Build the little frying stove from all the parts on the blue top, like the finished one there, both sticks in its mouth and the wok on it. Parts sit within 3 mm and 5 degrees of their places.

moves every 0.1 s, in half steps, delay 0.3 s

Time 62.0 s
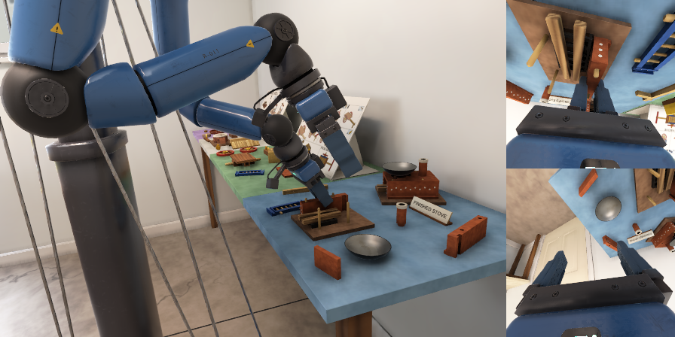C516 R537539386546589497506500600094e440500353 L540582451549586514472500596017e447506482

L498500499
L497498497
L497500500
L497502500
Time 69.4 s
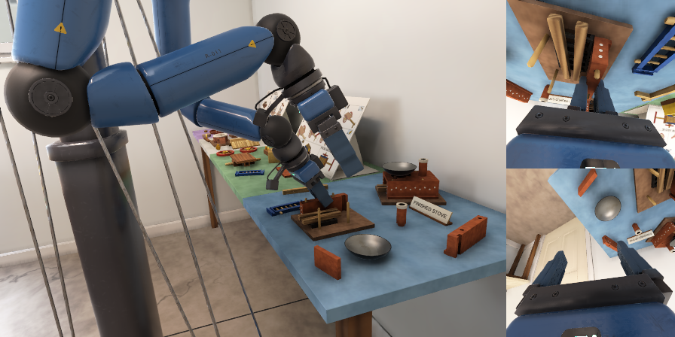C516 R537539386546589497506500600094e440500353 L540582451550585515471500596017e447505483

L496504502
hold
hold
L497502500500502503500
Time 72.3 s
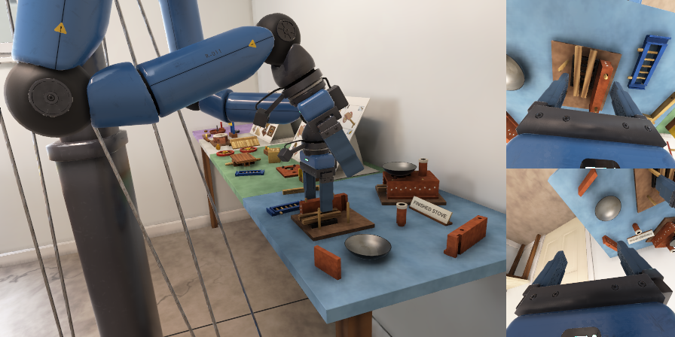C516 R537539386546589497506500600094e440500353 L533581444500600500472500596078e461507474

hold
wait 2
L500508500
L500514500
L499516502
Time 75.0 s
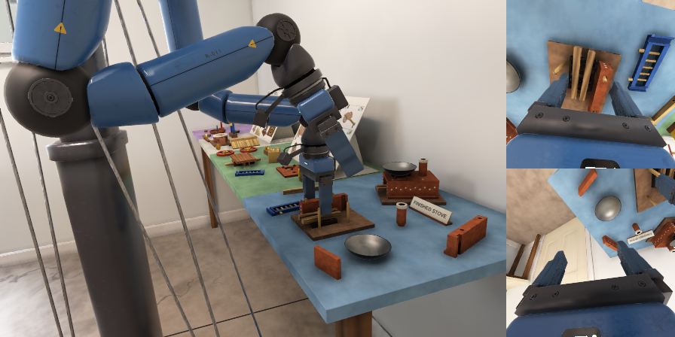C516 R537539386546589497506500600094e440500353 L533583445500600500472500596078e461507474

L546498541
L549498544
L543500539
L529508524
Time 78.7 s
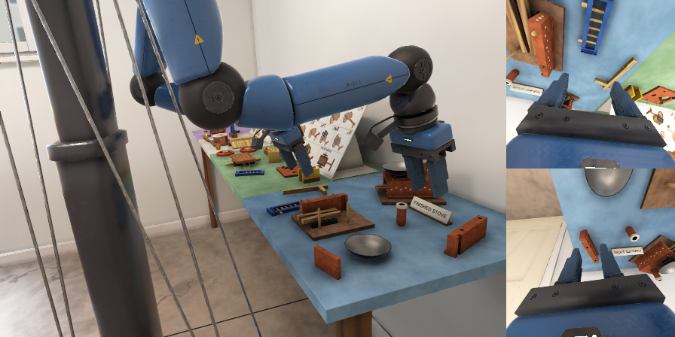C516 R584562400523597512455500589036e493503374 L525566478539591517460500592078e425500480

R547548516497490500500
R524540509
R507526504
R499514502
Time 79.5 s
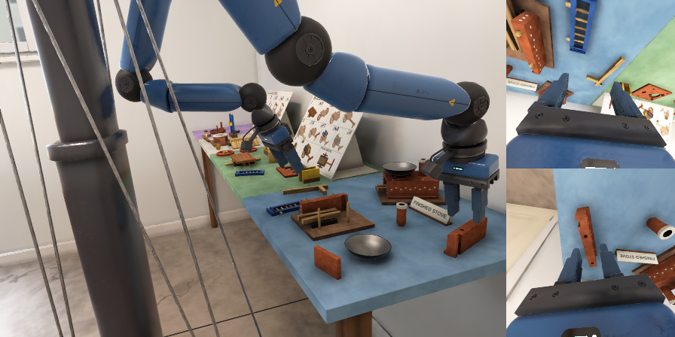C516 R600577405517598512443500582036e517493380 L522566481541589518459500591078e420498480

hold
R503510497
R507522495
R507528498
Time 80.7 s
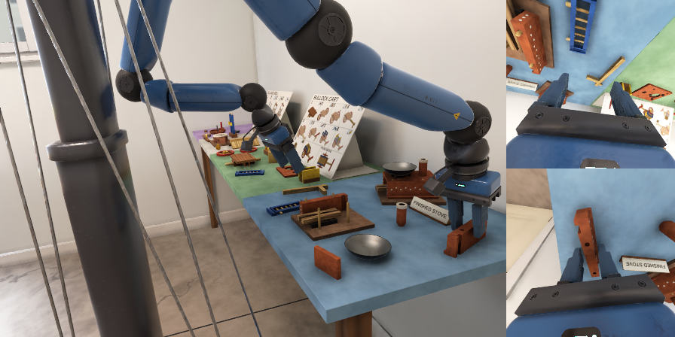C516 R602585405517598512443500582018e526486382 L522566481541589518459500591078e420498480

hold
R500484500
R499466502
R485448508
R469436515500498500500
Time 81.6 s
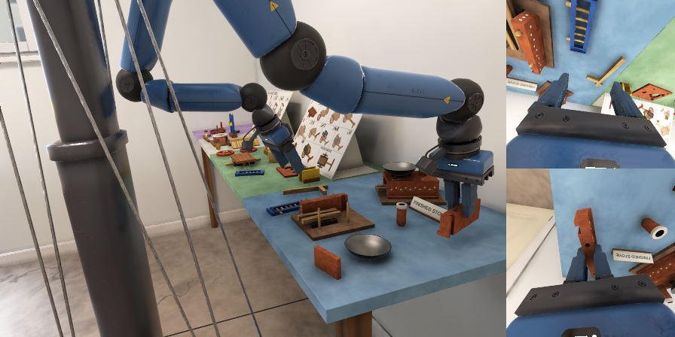C516 R596572408517598513438501578017e512496380 L522566481541590518459500591078e420498480

R449484530500416500500
R451486527499414502500
R451488524500414503500
R451488524502416501500
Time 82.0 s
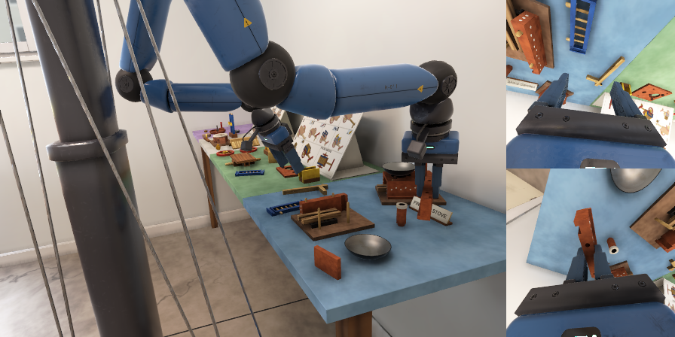C516 R583566415508598519406501534017e503500379 L522566481541590518459500591078e420498480

R452488523500416500500
R454490521500414500500
R455492520500416500500
R455492520500416500500
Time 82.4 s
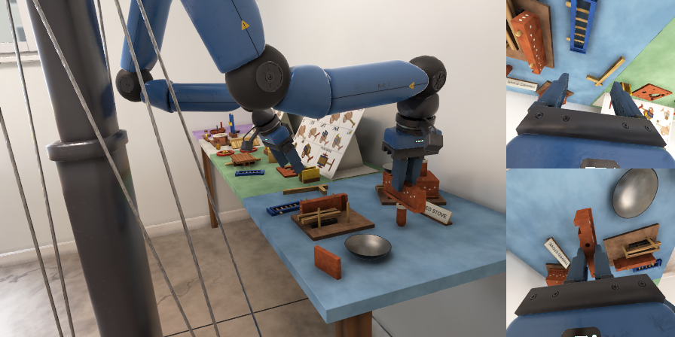C516 R572564421494598520404500471017e501500380 L522566481541590518459500591078e420498480

R452492520500414500500
R452492520502416501500
R451494521502416501500
R449494523500416500500
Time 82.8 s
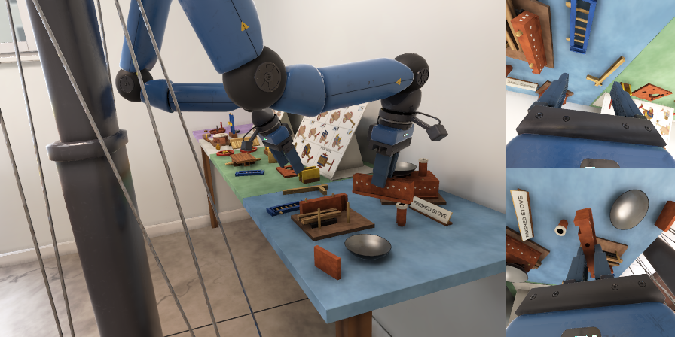C516 R562562425484598512442500419017e500500383 L522566481541590518459500591078e420498480

R448498524500420500500
R449502523500428500500
R455512520500448500500
R463524516502470501500
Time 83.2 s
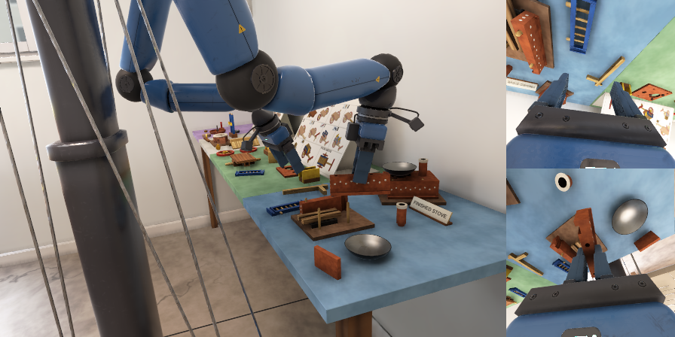C516 R551562430480598500501500400017e497501386 L522566481541590518459500591078e420498480

R478526510500486503500
R493522505
R502512501
hold
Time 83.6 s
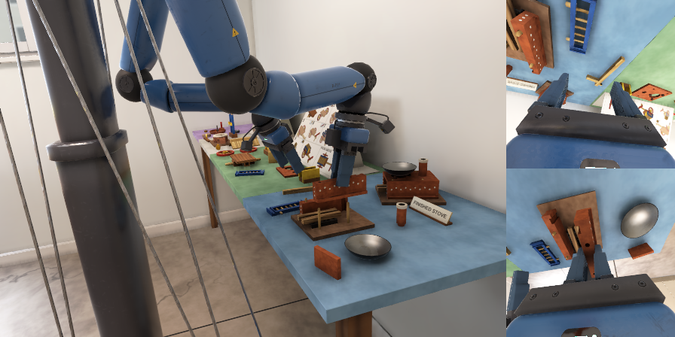C516 R543566433480598494528500404017e493502387 L522566481541589518459500591078e420498480

hold
hold
hold
R498500499
R501502498500500497500
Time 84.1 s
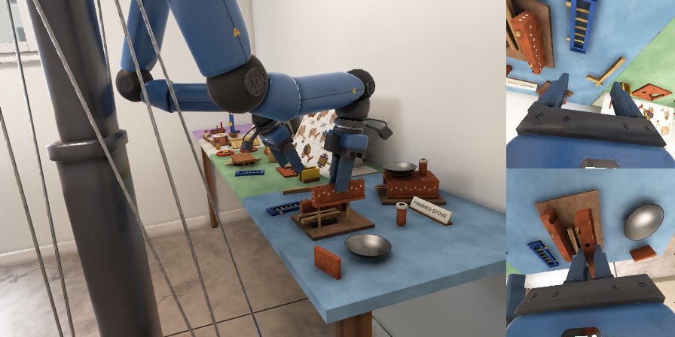C516 R543568434479598494528500404017e494501387 L522566481541590518459500591078e420498480

R501504498
R500506500
R500508500
R500508500
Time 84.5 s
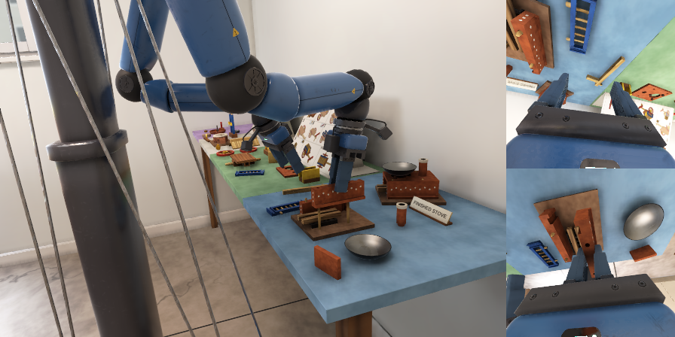C516 R543568433481598494528500404017e493502387 L522566481541590518459500591078e420498480

R500506500
R500508500
R500506500
R500502500
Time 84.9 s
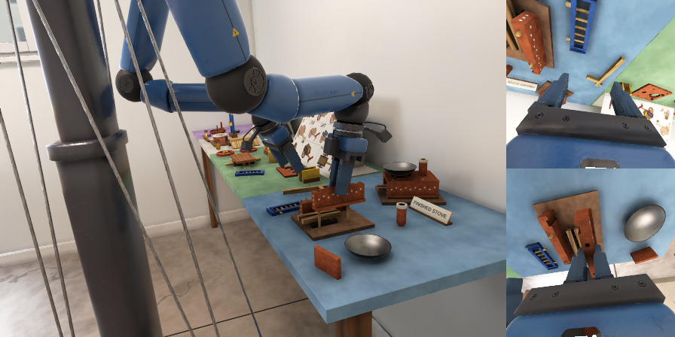C516 R543570433480598494528500404017e493502387 L522566481541589518459500591078e420498480

hold
hold
R500508500
R500518500
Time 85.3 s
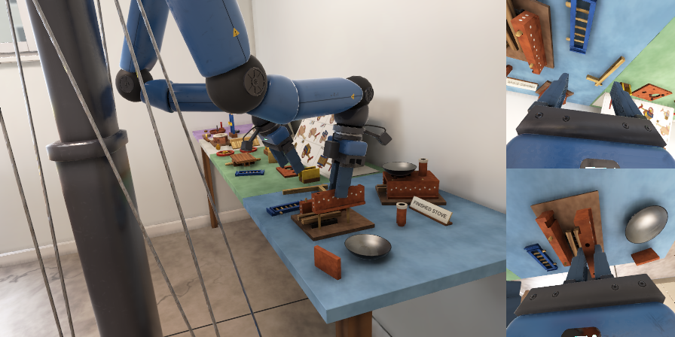C516 R543572433480598494528500404017e493502387 L522566481541590518459500591078e420498480

R500526500
R500530500
R500532500
R500532500
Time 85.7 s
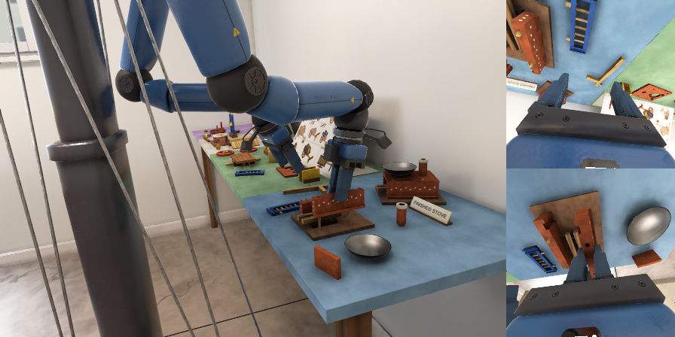C516 R543575433481598494528500404017e494501387 L522566481541589518459500591078e420498480

R500524500
R500514500500500500510
R500506500500500500509
hold
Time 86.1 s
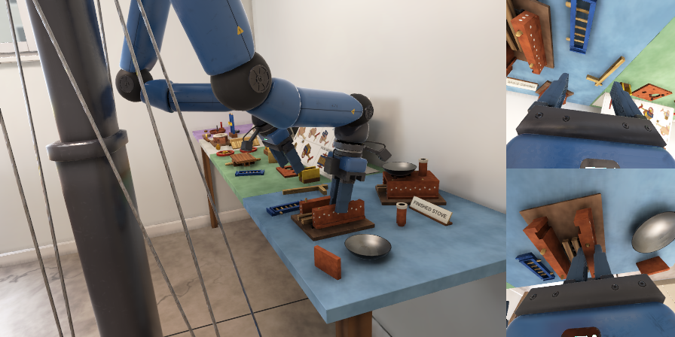C516 R543582433480598494528500404017e496501389 L522566481541590518459500591078e420498480

hold
hold
hold
hold
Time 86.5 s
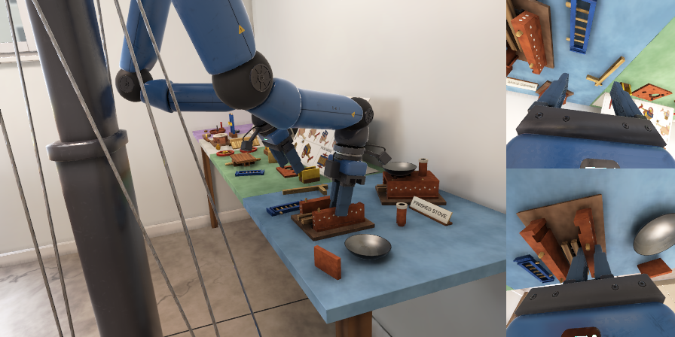C516 R543583433480598494528500404027e496500389 L522566481541589518459500591078e420498480

hold
R503486500 L502500486500502500460
R506468500501502498500 L501502467500508500460
R512452492501504496500 L503502437501522498460
R518440479502506491500 L503502409501536498500
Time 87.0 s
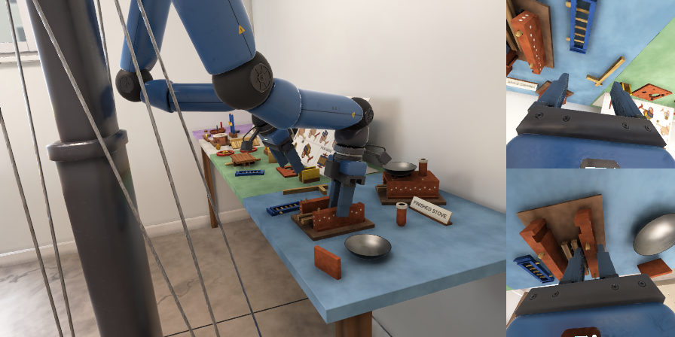C516 R543582433480598494528500404026e496500389 L522566480541589518460500591078e421498481

R529430454504514480500 L503502388500552497461
R535424430506524468500 L504502378498562499500
R541422414506530458500 L503502375498568499500
R543422408505532454500 L503502372500572497500
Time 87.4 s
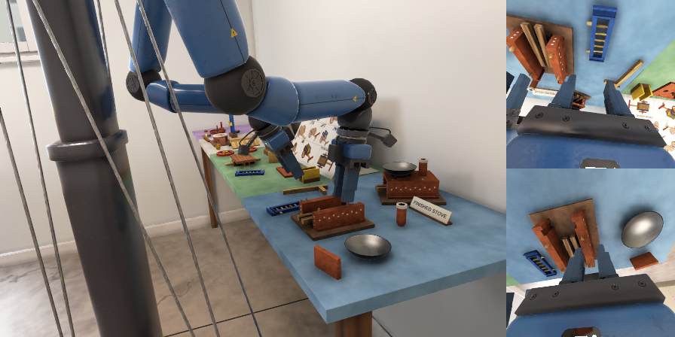C516 R548569428489599497522500402026e490503383 L523567462546589508484500599039e426499491

R543422405501534452500 L500504372498574496500
R543422405497534453500 L499504374497574497500
R542422407496532458500 L500504375496572499500
R539428413495528462500 L501506378496566499500
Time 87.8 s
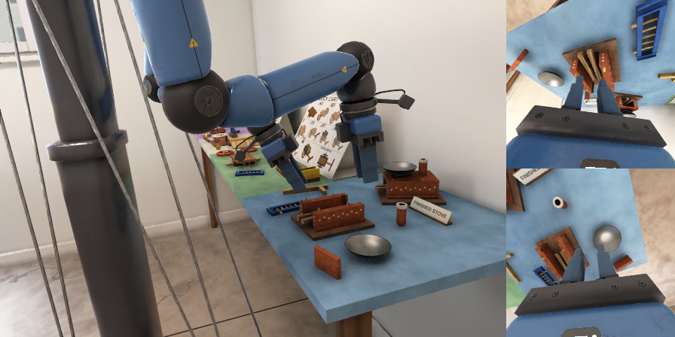C516 R557552409521598500498500400026e475506371 L523567434545588483536499593028e436502494

R532440425493520471500 L503510385498558499500
R525452440494512482500 L504514396498546499500
R515466460498506490500 L506520419497530500500
R508480478 L508526444497514500500
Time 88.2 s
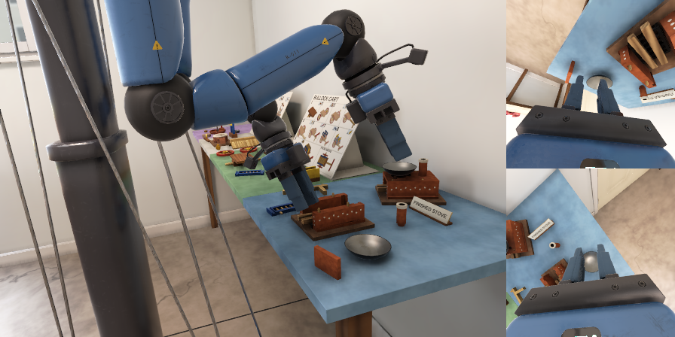C516 R564536391546588490478501402026e467507366 L523569408532587463576499565028e449505485

R505490491 L510524469
L506518487
R499500502 L504510495500500500500
hold
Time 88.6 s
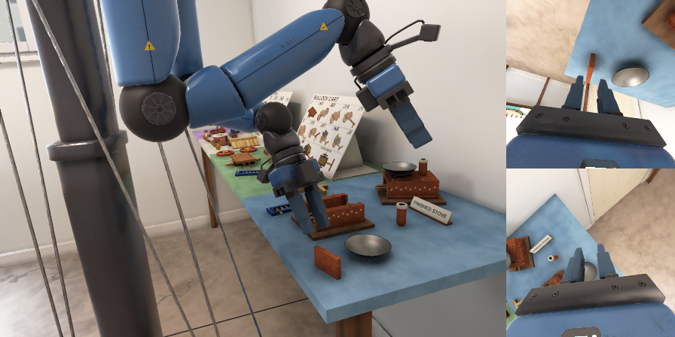C516 R567531385549586488476501403026e467507367 L525575395527587458584500554028e457507477

hold
hold
hold
L504506493500502500500
L507514485
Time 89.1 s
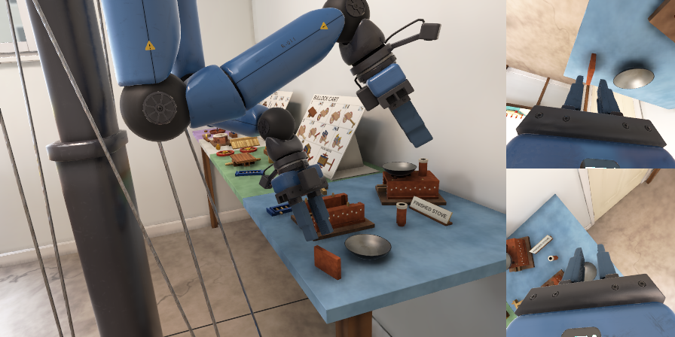C516 R567531385550586488476501403026e466507367 L525576394527587458584500554028e458507476

L510524482
L511530483
L509528486
L506520490500500500478
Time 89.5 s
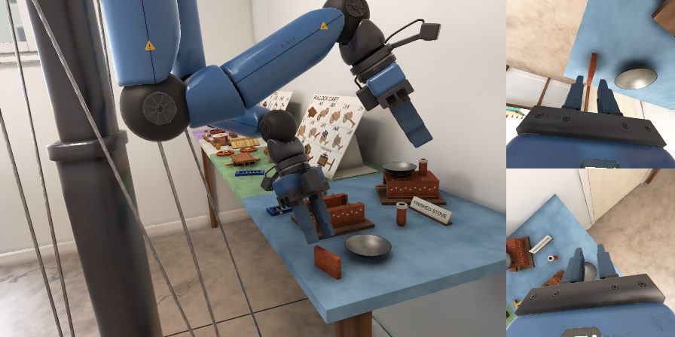C516 R567531385550586488476500403026e467507367 L527578392527587458585500553028e460507474

L502512494
L503506497
hold
hold
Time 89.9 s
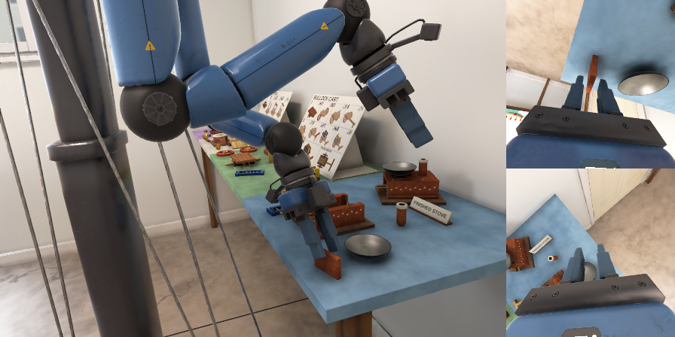C516 R567531385549586488476501403026e467507367 L528584389527587458585500553028e463506470

hold
hold
hold
hold
hold
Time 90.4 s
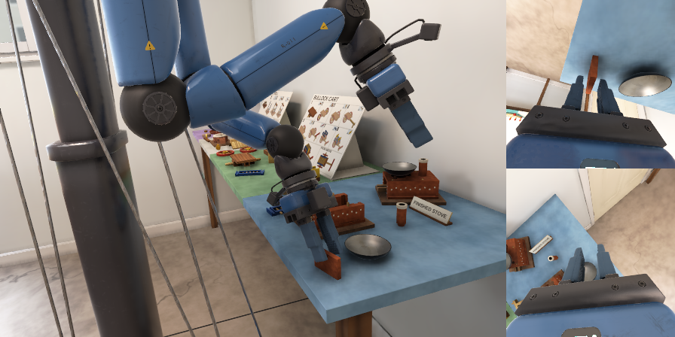C516 R567531385550586488476501403026e467507367 L529584389527587458585500553028e463506470

hold
L499484502
L502466507
L514454530500504500500
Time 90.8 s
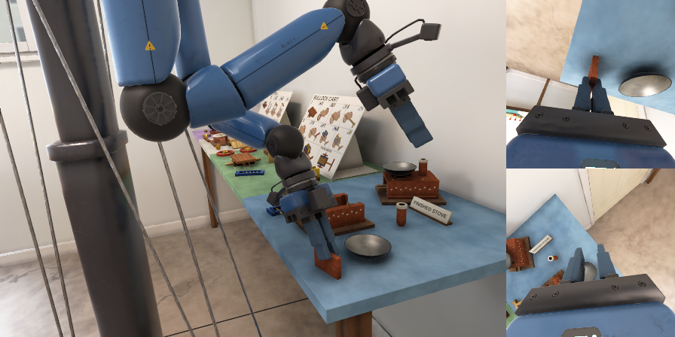C516 R567531385550586488476501403026e467507367 L529584389527587458585500553009e463506470

L526446556500508500500
L537446581500512500500
L545448595500514500500
L549454604500516500500
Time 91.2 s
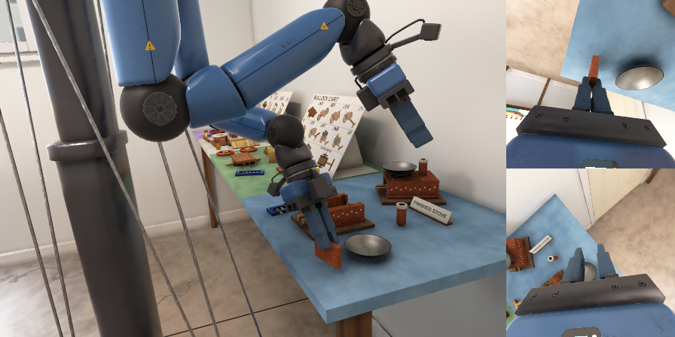C516 R567531385550586488476501403026e467507367 L531577393526587457586500551009e460507474

L549458606500518500500
L549464609500518500500
L551470608501516498500
L549484601501514498500
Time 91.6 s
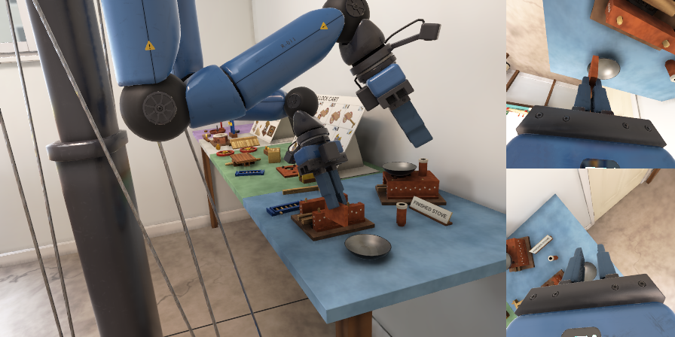C516 R567531385550586488476501403026e466507367 L540566415520587454591500541009e457507476

L543502591500512500500
L531526565502508501500
L518544538
L507540516
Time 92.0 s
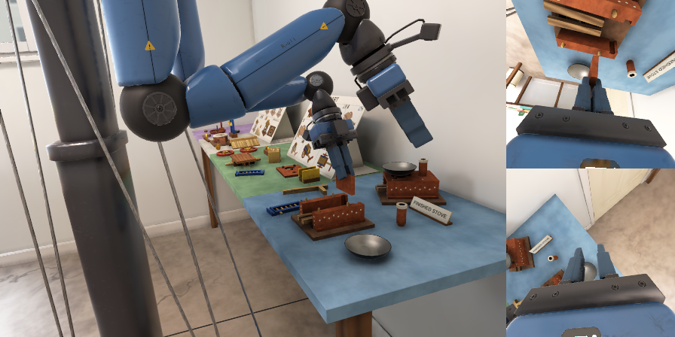C516 R567531385550586488476501403026e466507367 L550561437515586452595500530009e463507475

L502528504
L500514500501500498500
hold
hold
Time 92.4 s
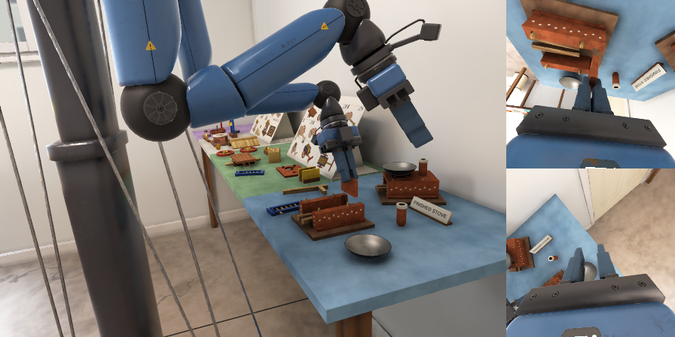C516 R567531385549586488476501403026e467507367 L554568445513587452596501528009e467506475

hold
hold
hold
L500502500
L498504499
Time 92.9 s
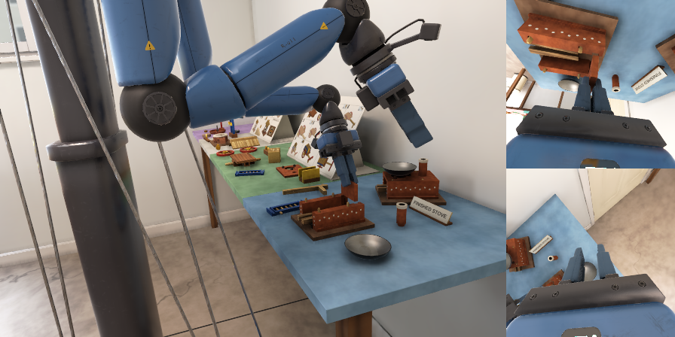C516 R567531385549586488476501403026e467507367 L554570445514587452596500528009e467506475

L500508500
L499510502
L500510500
L500508500
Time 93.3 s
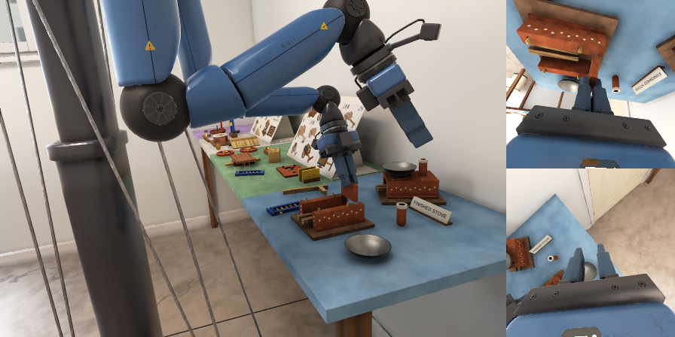C516 R567531385550586488476501403026e467507367 L554571445514587452596500528009e467506475

hold
hold
hold
L500510500
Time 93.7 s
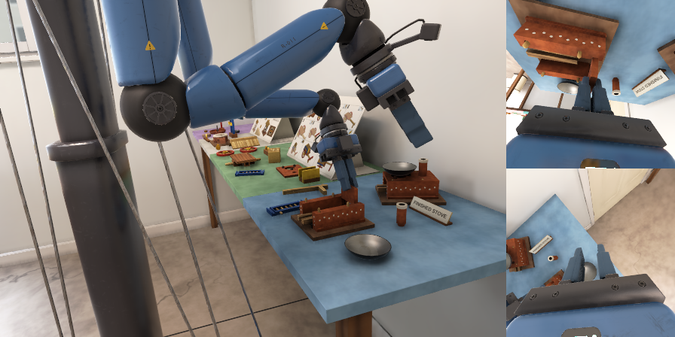C516 R567531385549586488476501403026e467507367 L554572445514587452596500528009e467506475

L500524500
L500532500
L500534500
L497530500
L497520500500500500509
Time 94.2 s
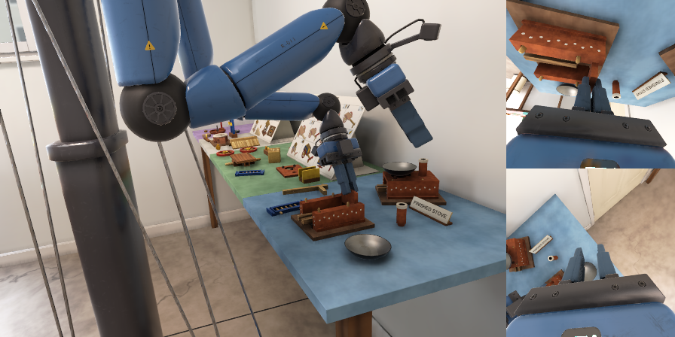C516 R567531385550586488476501403026e467507367 L554577445514587452596500528009e468506475

L500510500
hold
hold
hold
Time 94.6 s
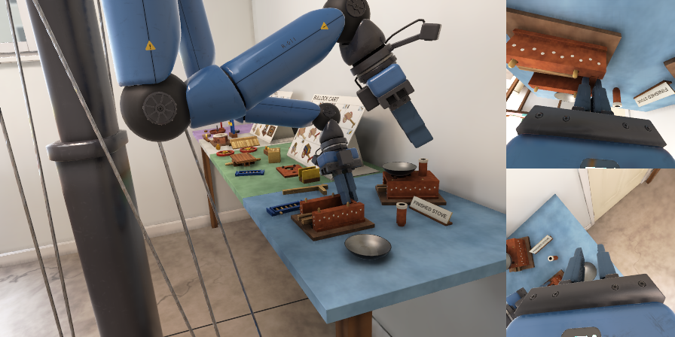C516 R567531385549586488476501403026e467507367 L554582445514587452596500528017e470506475

hold
L498486509
L495470519
L489464532502500501500
L484466547
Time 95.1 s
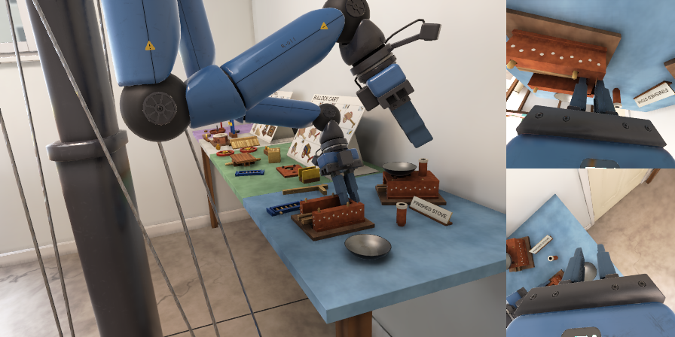C516 R567531385549586488476501403026e467507367 L553581445514587452596500528018e469506475

L479470571507500501500
L473476595510502503526
L469480612512504505500
L465484622515502504500
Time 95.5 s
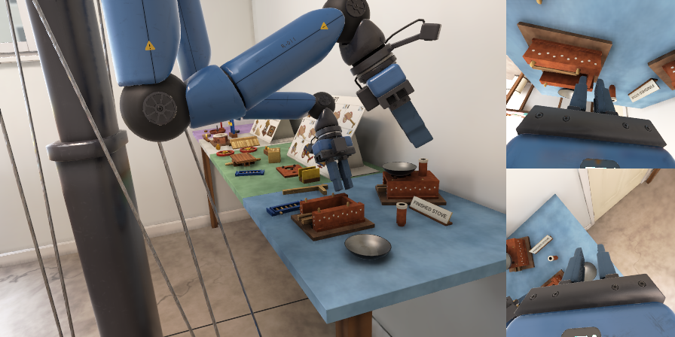C516 R567531385550586488476501403026e467507367 L550573456513588454596500528018e464506476

L464488627517502504500
L463490628519504505500
L463490628520504507500
L463492628522504505500
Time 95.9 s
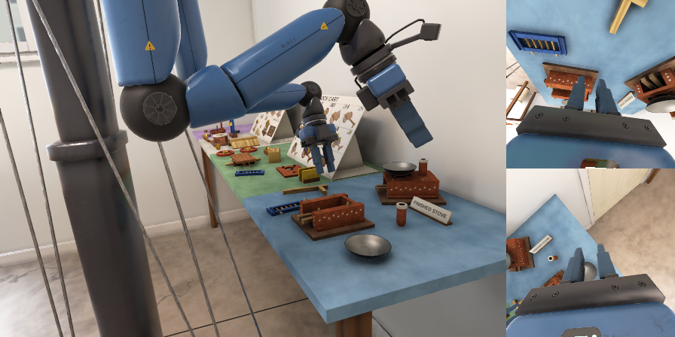C516 R567531385550586488476501403026e467507367 L543569482510592463597500526038e462507476

L464496629522504505500
L463498631522504505500
L463498631520504507500
L463500631519502505500
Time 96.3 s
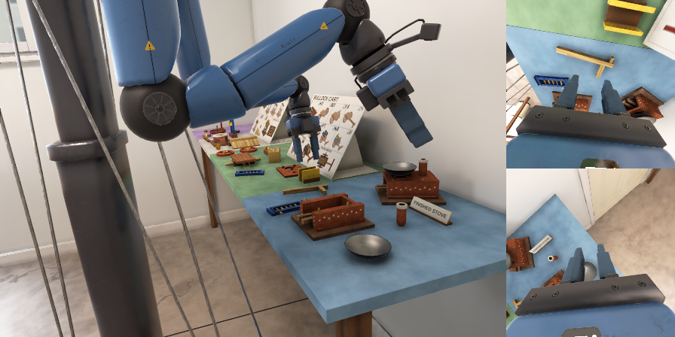C516 R567531385550586488476501403026e466507367 L535568510506597477597500523044e465506479

L464506629519502503500
L464510629519504503500
L465518625517504504500
L467530614515502504500
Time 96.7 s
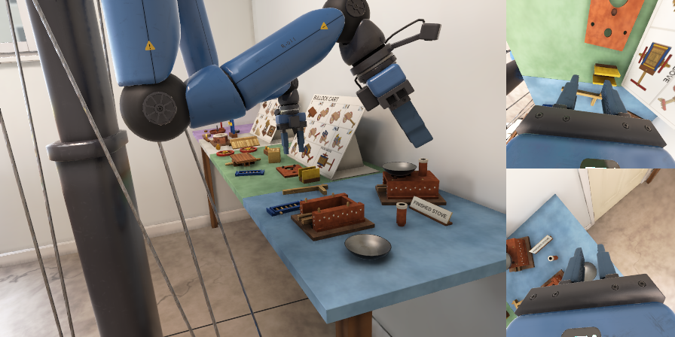C516 R567531385550586488476501403026e466507367 L527568538503599490598500521044e470505486

L477544583
L486550551504500501500
L495544525
L499530507
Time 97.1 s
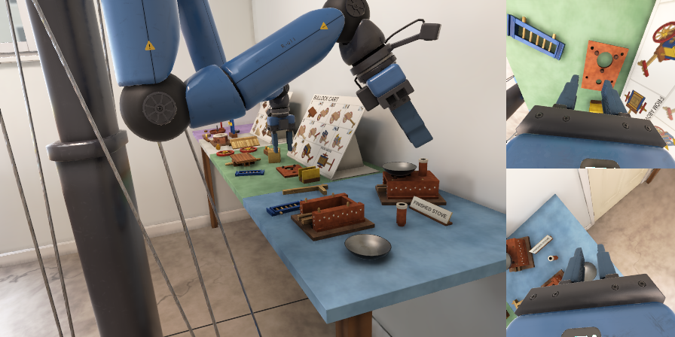C516 R567531385550586488476501403026e466507367 L520574561500600498598500520044e475502498

L500514500
hold
hold
hold
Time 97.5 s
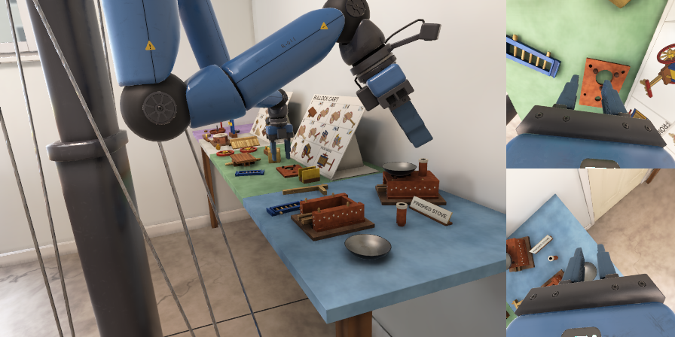C516 R567531385549586488476501403026e466507367 L519581564500600499598500520044e476501501

hold
L503510500
L504522498
L501532498
L498536499
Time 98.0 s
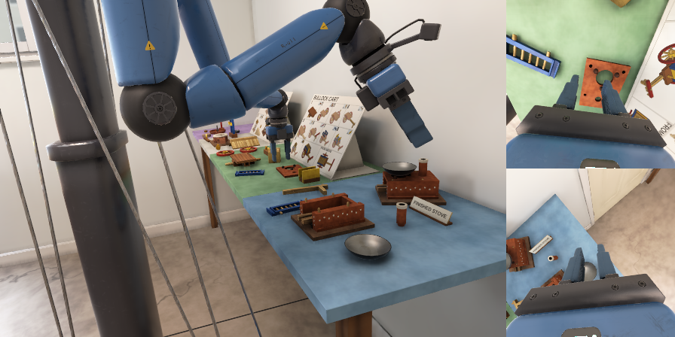C516 R567531385550586488476501403026e467507367 L519582564500600500598500520044e476501501

L500534500
L500526500501500498477
L500516500
L500508500
